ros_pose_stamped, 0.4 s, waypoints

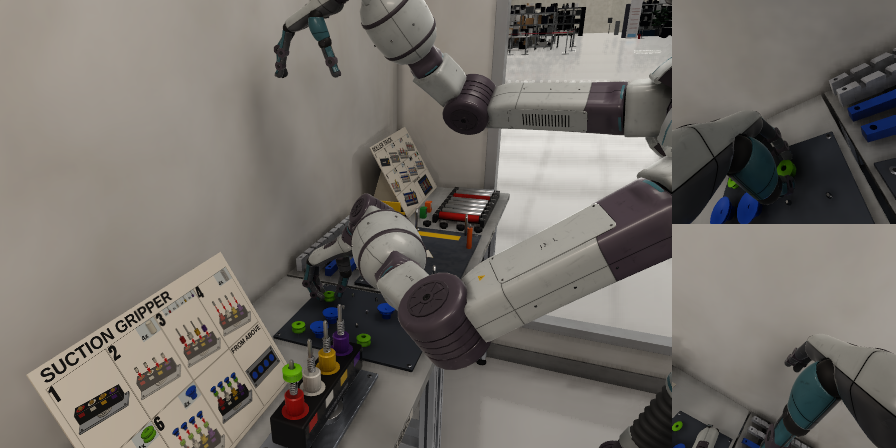R 836 -54 582, 0 0 -100, 100 0 0, 119, tips 21 -14 152, 30 130 154, 6 130 155. L 780 -1 35, 0 0 -100, -97 -26 0, 22, tips 22 -37 153, 34 -81 155, 9 -79 154. Base. Camera 262 1032 670, 40 -84 -36, -91 -42 -4
right_pose: {position: {x: 0.8363, y: -0.0536, z: 0.5822}, orientation: {x: 0.707, y: 0.707, z: 0.000, w: 0.002}}
right_gripper: {position: 0.1190}
right_thumb: {thumb_x: 0.0213, thumb_y: -0.0136, thumb_z: 0.1519}
right_index: {index_x: 0.0299, index_y: 0.1296, index_z: 0.1536}
right_middle: {middle_x: 0.0057, middle_y: 0.1302, middle_z: 0.1545}
left_pose: {position: {x: 0.7805, y: -0.0011, z: 0.0352}, orientation: {x: 0.792, y: -0.610, z: -0.002, w: 0.001}}
left_gripper: {position: 0.0219}
left_thumb: {thumb_x: 0.0217, thumb_y: -0.0373, thumb_z: 0.1529}
left_index: {index_x: 0.0341, index_y: -0.0806, index_z: 0.1546}
left_middle: {middle_x: 0.0088, middle_y: -0.0786, middle_z: 0.1543}
base: {forward: 0.0000, left: 0.0000, turn_left: 0.000}

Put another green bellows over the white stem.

right_pose: {position: {x: 0.8360, y: -0.0533, z: 0.5822}, orientation: {x: 0.707, y: 0.707, z: 0.000, w: 0.002}}
left_pose: {position: {x: 0.7621, y: 0.0466, z: 0.1006}, orientation: {x: 0.784, y: -0.621, z: -0.005, w: 0.000}}
left_gripper: {position: 0.0071}
left_thumb: {thumb_x: 0.0225, thumb_y: -0.0462, thumb_z: 0.1508}
left_index: {index_x: 0.0330, index_y: -0.0751, index_z: 0.1531}
left_middle: {middle_x: 0.0087, middle_y: -0.0748, middle_z: 0.1526}
